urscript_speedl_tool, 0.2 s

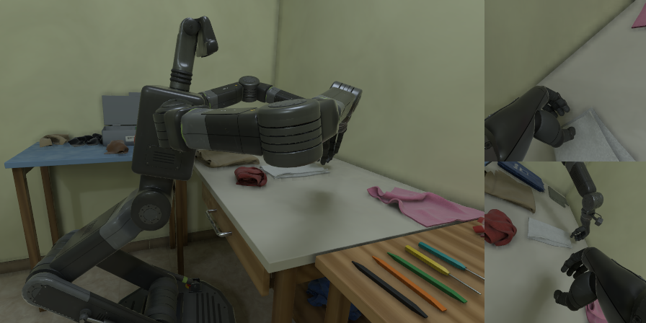R 252 197 810, 3 99 14, 16 -14 98, 37, tips 15 21 124, 21 73 125, 4 73 125, -13 74 122, -28 75 109. L 361 290 1151, -14 99 -5, -93 -15 -34, 30, tips 15 -24 125, 21 -69 125, 4 -69 125, -13 -70 121, -28 -72 109. Base. Camera 1139, 1 26 96, 100 -4 0

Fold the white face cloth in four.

speedl(in_tool([-0.008, -0.015, -0.001, 0.00, 0.00, 0.00]), a=5) # right
rq_move(158) # right
set_thumb([0.000, 0.000, 0.000]) # right
set_index([0.000, 0.000, 0.000]) # right
set_middle([0.000, 0.000, 0.000]) # right
set_ring([0.000, 0.000, 0.000]) # right
set_little([0.000, 0.000, 0.000]) # right
speedl(in_tool([-0.001, -0.006, 0.052, 0.00, 0.00, 0.00]), a=5) # left
rq_move(175) # left
set_thumb([0.000, 0.000, 0.000]) # left
set_index([0.000, 0.000, 0.000]) # left
set_middle([0.000, 0.000, 0.000]) # left
set_ring([0.000, 0.000, 0.000]) # left
set_little([0.000, 0.000, 0.000]) # left
set_base([0.000, 0.000, 0.00])
